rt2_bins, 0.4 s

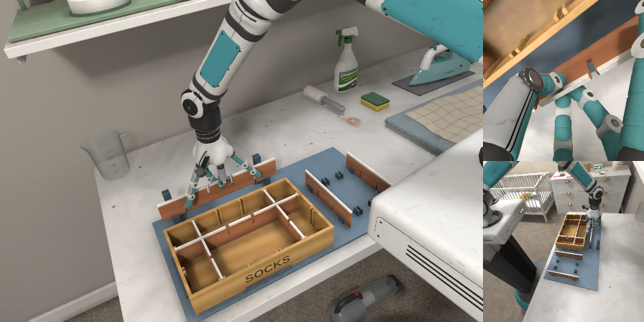R 613 248 118, 0 0 -100, 99 -12 0, 1, tips 0 -8 146, 97 -32 141, 6 7 146, -6 7 147, -100 -33 140. Camera -40 501 712, 71 -36 -61, -53 -84 -13

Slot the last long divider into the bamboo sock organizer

0 86 133 160 130 128 128 238 128 128 128 127 128 129 128 128 128 128 128 128 128 128 128
